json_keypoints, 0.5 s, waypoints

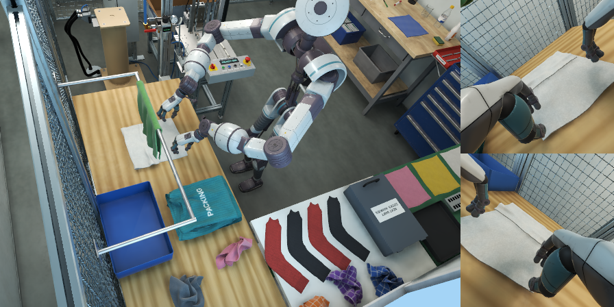R 693 -147 54, 5 1 -100, 99 14 5, 37, tips 21 29 153, 30 86 155, 6 86 154. L 686 96 52, 5 -1 -100, -99 13 -5, 36, tips 21 -30 153, 30 -86 155, 5 -87 154. Base. Camera 1120 1073 1669, -36 -44 -82, -91 38 19
{"right": {"points": [686.4, -148.3, 173.3, 664.9, -150.8, 52.0, 720.8, -143.0, 55.1], "thumb": [21.5, 29.4, 153.2], "index": [29.6, 86.4, 154.6], "middle": [5.8, 86.4, 154.4]}, "left": {"points": [680.7, 97.3, 172.3, 658.5, 99.5, 51.1, 714.4, 92.0, 53.8], "thumb": [21.3, -29.7, 153.2], "index": [29.7, -86.4, 154.6], "middle": [5.3, -86.8, 154.3]}, "base": [0.0, 0.0, 0.000]}

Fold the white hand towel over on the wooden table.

{"right": {"points": [687.4, -149.1, 143.1, 666.1, -151.6, 21.7, 721.9, -143.9, 24.8], "thumb": [21.5, 29.5, 153.2], "index": [29.7, 87.2, 154.4]}, "left": {"points": [681.3, 96.6, 143.8, 659.1, 98.7, 22.6, 715.2, 91.2, 25.4], "thumb": [21.4, -28.8, 153.5], "index": [29.7, -87.2, 154.5], "middle": [5.3, -86.8, 154.2]}}
